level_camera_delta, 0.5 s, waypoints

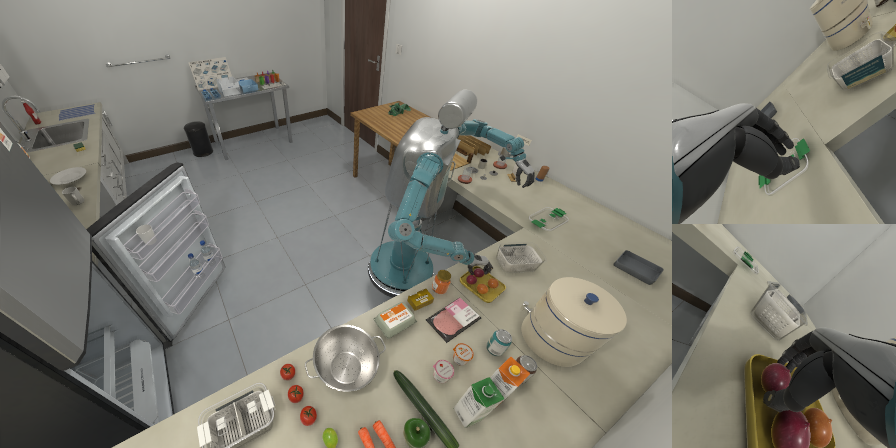R 680 1174 919, 26 96 -4, 96 -26 4, 43, tips 15 17 125, 21 75 125, 4 74 126. L 1024 991 1384, 8 99 -12, -53 14 84, 14, tips 15 -32 125, 21 -61 126, 4 -61 125. Base. Camera 1950, -1 68 73, 100 1 0

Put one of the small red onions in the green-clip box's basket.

R501476500500500500483t501515498i499491499m501494499 L500500500500500500501t500500500i500500500m500500500 B500500500
